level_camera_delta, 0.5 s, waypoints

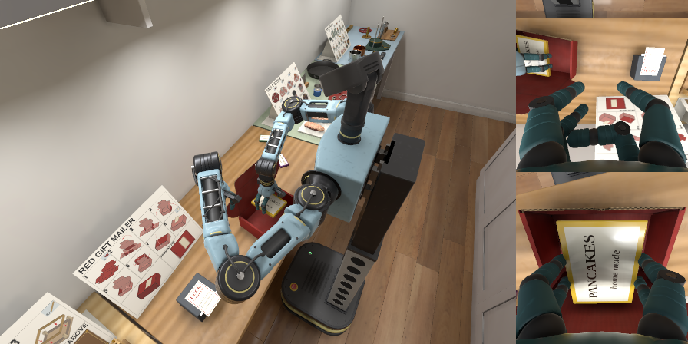R -15 932 694, 0 100 0, -65 0 -76, 93, tips 19 -54 131, 19 55 132, -19 55 132, -19 -54 132. L -169 708 495, 0 100 0, -51 0 -86, 43, tips 19 28 132, 19 -31 131, -19 -28 131, -19 -27 85. Base. Camera 1059, -5 73 69, 100 7 0

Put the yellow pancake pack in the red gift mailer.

R500570500500499501486t500532499i499450495m499450495r499548494 L500501500i500500500m500500500r500500500 B500500500
